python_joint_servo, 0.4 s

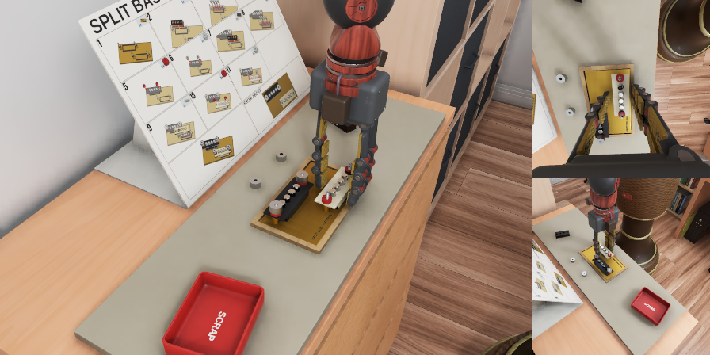R joints -17 29 34 85 0 32 -62, 590 171 827, 0 0 -100, -98 19 0, 44. Torso joints 245. Camera 481 785 1335, 26 -73 -63, -94 -34 0
arm.servo_j([-0.295, 0.500, 0.602, 1.479, 0.000, 0.560, -1.080])
arm.gripper.move(0.044)
torso.move(0.245)

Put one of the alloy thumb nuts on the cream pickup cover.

arm.servo_j([-0.295, 0.484, 0.597, 1.486, 0.000, 0.574, -1.080])
